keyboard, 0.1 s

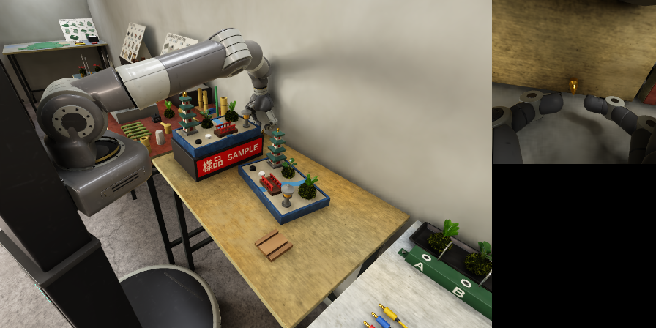R 84 535 1101, 10 99 9, -69 0 72, 25, tips 0 -26 158, 30 125 157, 0 22 160, -30 125 157. Base. Camera 581, 0 56 83, 100 0 0

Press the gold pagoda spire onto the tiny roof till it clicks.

-
